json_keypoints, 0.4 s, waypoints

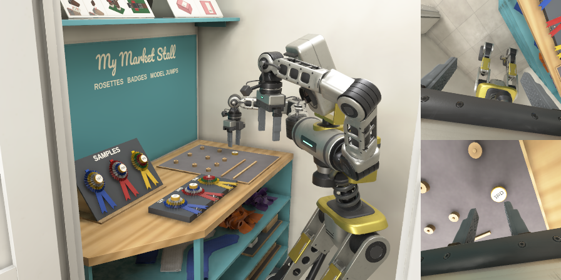R 194 -620 931, 0 0 -100, -84 -54 0, 45. L 313 135 1192, 0 0 -100, 0 -100 0, 110. Base. Camera 789 1346 1533, -23 -93 -27, -97 24 0
{"right": {"points": [193.4, -620.2, 1051.2, 221.1, -602.2, 931.3, 166.2, -637.5, 931.1]}, "left": {"points": [313.4, 135.3, 1311.9, 313.4, 70.1, 1192.0, 313.3, 200.1, 1191.7]}, "base": [0.0, 0.0, 0.000]}

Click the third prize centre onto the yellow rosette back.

{"right": {"points": [183.1, -636.7, 1038.1, 210.7, -619.2, 918.1, 155.7, -654.6, 918.1]}, "left": {"points": [313.5, 135.4, 1311.7, 313.6, 70.2, 1191.8, 313.5, 200.2, 1191.6]}, "base": [-0.2, 0.0, 0.000]}
